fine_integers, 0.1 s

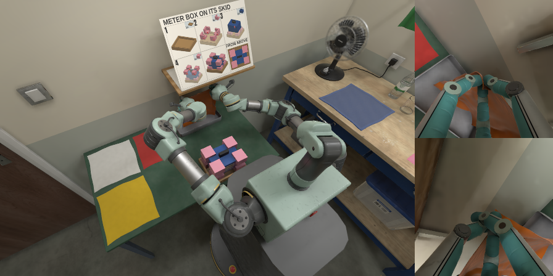R 735 -99 255, 97 -1 -22, -22 0 -97, 17, tips 0 12 140, 1 -15 142, 22 6 134. L 723 93 217, 87 -1 -50, 50 0 87, 1, tips 0 7 148, 7 -6 148, -7 -6 148. Base. Camera -51 368 993, 51 -29 -81, -50 -87 0
73450,-9935,25497,-13671,13835,-11009,1658,0,1168,13959,64,-1477,14187,2161,597,13419,72271,9276,21697,15855,15767,9099,76,0,676,14772,702,-627,14806,-658,-609,14783,0,0,0

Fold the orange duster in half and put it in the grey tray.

72805,-9796,25746,-13685,13748,-11124,4211,0,2279,12968,-3011,-1708,11756,2490,-1394,12208,71818,9405,21950,15853,15770,9109,0,0,-406,14230,-527,269,14015,574,332,13999,-1,7,4
